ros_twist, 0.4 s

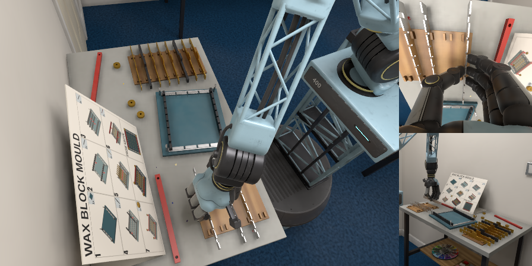R 648 105 870, 10 -2 -99, 98 -16 10, 0, tips 0 -12 175, 30 9 178, 0 9 178, -30 8 178. Camera 836 243 1610, -32 -40 -86, -88 46 11

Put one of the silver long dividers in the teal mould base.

twist: {linear: {x: -0.044, y: -0.193, z: 0.046}, angular: {x: 0.00, y: 0.02, z: -0.09}}
gripper: {position: 0.000}
thumb: {thumb_x: 0.000, thumb_y: 0.000, thumb_z: 0.000}
index: {index_x: 0.000, index_y: 0.000, index_z: 0.000}
middle: {middle_x: 0.000, middle_y: 0.000, middle_z: 0.000}
ring: {ring_x: 0.000, ring_y: 0.000, ring_z: 0.000}
